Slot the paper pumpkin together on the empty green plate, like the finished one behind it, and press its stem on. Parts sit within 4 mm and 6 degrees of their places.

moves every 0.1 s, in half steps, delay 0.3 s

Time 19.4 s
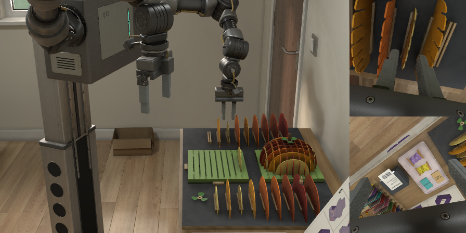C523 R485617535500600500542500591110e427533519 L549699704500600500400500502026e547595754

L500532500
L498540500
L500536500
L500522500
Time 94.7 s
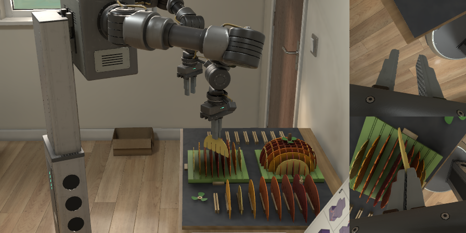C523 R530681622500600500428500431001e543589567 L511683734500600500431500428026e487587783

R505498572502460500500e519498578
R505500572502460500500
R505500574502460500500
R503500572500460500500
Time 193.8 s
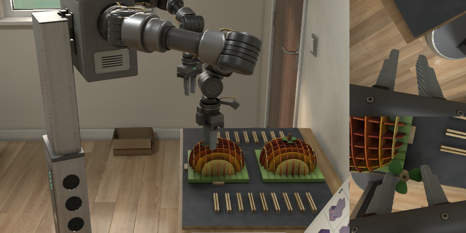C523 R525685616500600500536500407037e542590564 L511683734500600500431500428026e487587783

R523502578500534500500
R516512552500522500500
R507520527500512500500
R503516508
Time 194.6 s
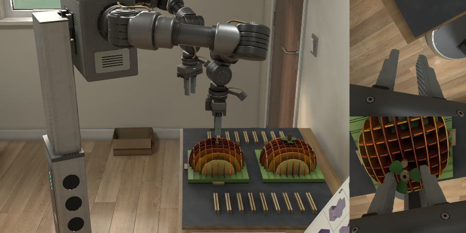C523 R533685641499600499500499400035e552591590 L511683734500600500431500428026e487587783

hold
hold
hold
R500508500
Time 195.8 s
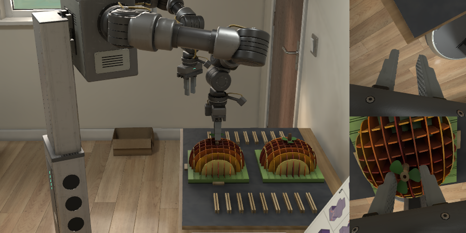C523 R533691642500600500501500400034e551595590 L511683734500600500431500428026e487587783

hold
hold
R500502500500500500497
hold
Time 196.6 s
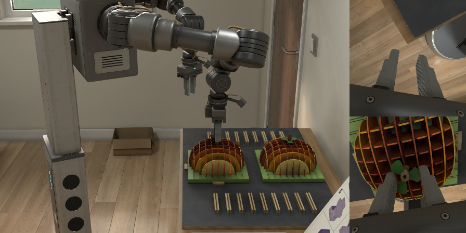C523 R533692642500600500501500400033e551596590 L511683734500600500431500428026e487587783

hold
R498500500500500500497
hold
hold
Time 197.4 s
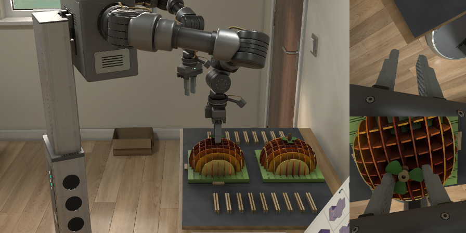C523 R533692641500600500501500400042e551596590 L511683734500600500431500428026e487587783

hold
hold
R500504500
R500510500e500500502
R500514500
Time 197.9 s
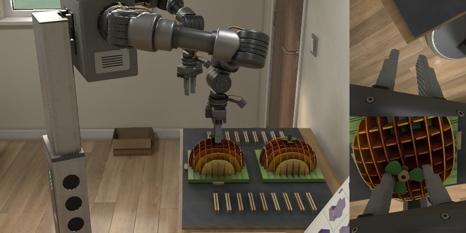C523 R533692641500600500501500400043e551596591 L511683734500600500431500428026e487587783

R500514500
R500510500
R500506500
hold
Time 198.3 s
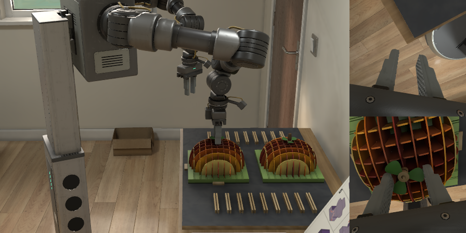C523 R533694641500600500501500400043e551596591 L511683734500600500431500428026e487587783

hold
hold
R500500500500500500511
hold
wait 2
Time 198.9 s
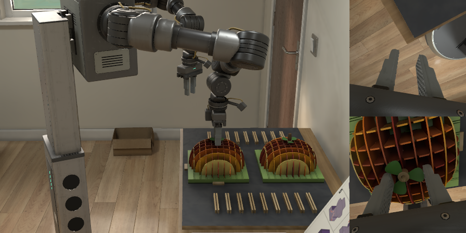C523 R533695641500600500501500400043e551597591 L511683734500600500431500428026e487587783

R498494500
R498484500
R500468500
R500448500
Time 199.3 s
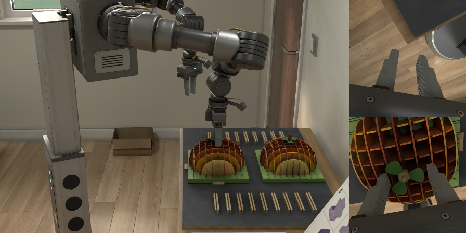C523 R533695641500600500501500400054e551597591 L511683734500600500431500428026e487587783

R500444500
R500456500
R500476500500500500500
R500490500
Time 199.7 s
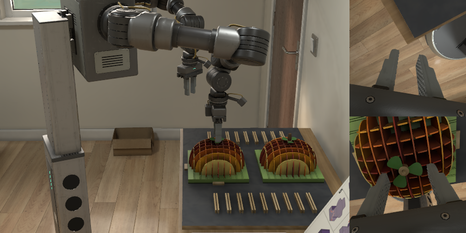C523 R533689641500600500501500400054e552593590 L511683734500600500431500428026e487587783

hold
R500500500
hold
hold
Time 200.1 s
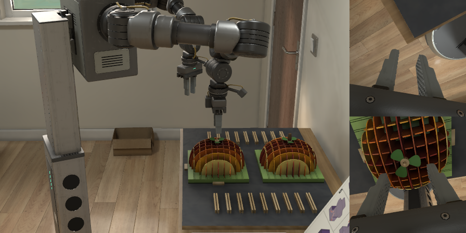C523 R533683641500600500501500400054e552589589 L511683734500600500431500428026e487587783

B500500496
B500500488
B500500478
R500500496 B500500469
L502500496 B500500461
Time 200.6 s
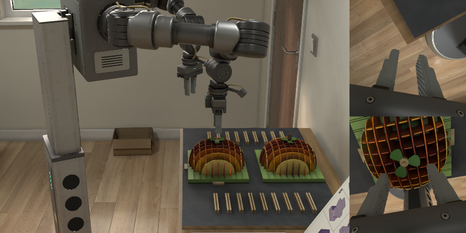C523 R533682641500600500501500400054e552589589 L511683734500600500431500428026e488587783

B500500453
R500500498 B500500447
B500500440
L500498498 B500500435
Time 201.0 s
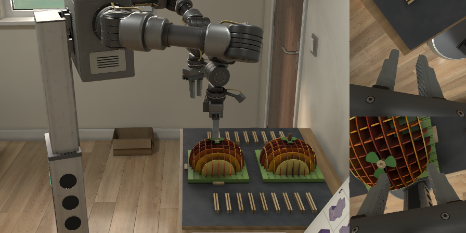C523 R530683629500600500491500400054e545589578 L518683724500600500424500435026e498587776

R498500498 B500500429
B500500426
B500500421
B500500419
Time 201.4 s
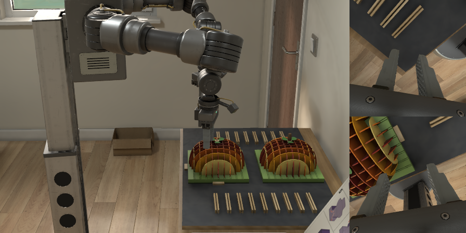C523 R522683609500600500472500404054e527589557 L528683704500600500413500450026e516587760

B500500418
B500500418
B500500418
B500500418
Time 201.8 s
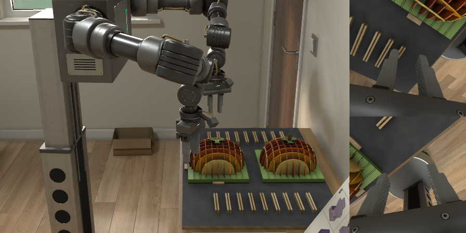C523 R506683586500600500450500413054e500589534 L534683677500600500404500472026e536587735

B500500421
B500500425
B500500428
B500500433
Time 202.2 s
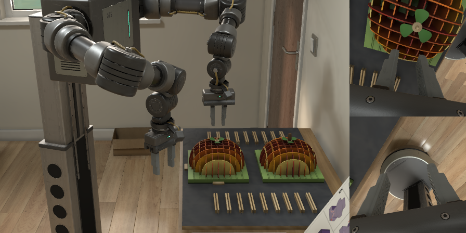C523 R484683567500600500431500428054e465589518 L534683648500600500400500497026e550587704

B500500439
L500500502 B500500446
B500500454
B500500462
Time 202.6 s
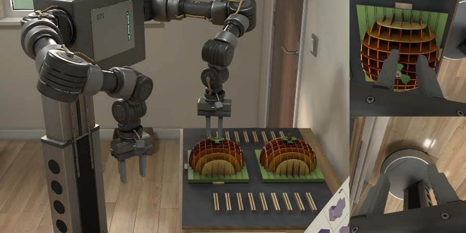C523 R462683555500600500417500444054e433589511 L528683624500600500402500517026e556587674

R502498502 B500500470
B500500479
L502500504 B500500488
R504500502
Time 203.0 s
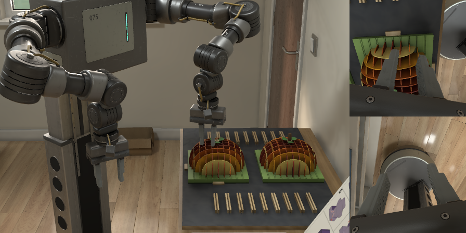C523 R448683550500600500411500455054e411589510 L522683610500600500405500530026e556587654

hold
hold
hold
R498500500
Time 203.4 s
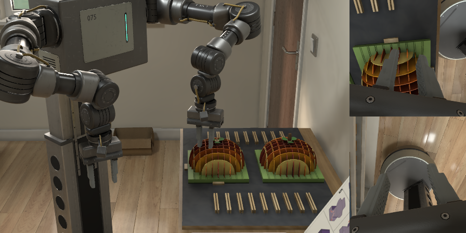C523 R444682549500600500409500458054e405589511 L520683607500600500406500533026e555587649

hold
hold
hold
L514502512500500500504
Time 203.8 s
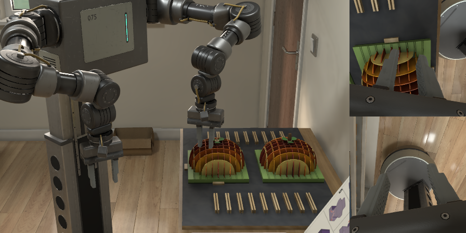C523 R445682549500600500409500458054e405589511 L520683607500600500406500533026e555587649

L529506525
L554510546
L574514564
L587516574
L588516576e536498596
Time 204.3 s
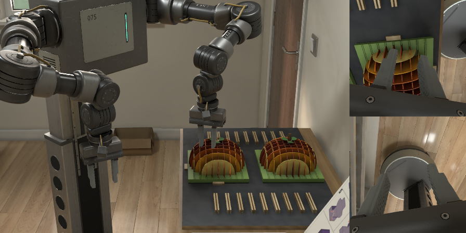C523 R445683549500600500409500458054e405589511 L523683609500600500406500533030e557587652

L590516576e530498595
L590516576e523500592
L590518576e519498590
L590518576
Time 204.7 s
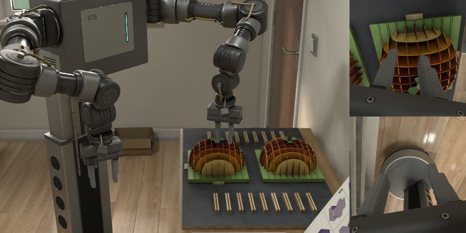C523 R445682549500600500409500458054e405589511 L539686623500600500406500533030e565588670

L590516576
L589514574
L588516576
L587516574e499498557
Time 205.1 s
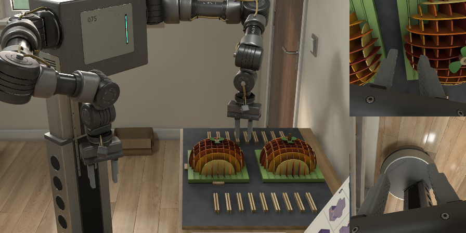C523 R444683549500600500409500458054e405589511 L558690638500600500406500533030e569588689

L587518574
L589520574
L587526574
L587530572
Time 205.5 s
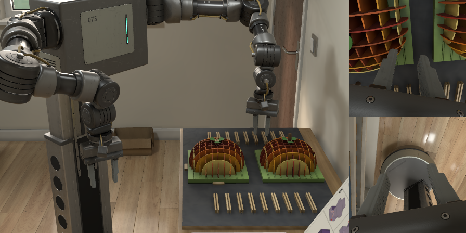C523 R445682549500600500409500458054e405589511 L576693654500600500406500533030e570589703

L583540571
L583544569
L581544567
L576544561
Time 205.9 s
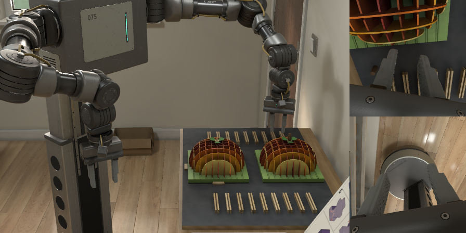C523 R445682549500600500409500458054e405589511 L594698669500600500406500533030e569591710

L552542544
L527536523
L509522505
L502508500
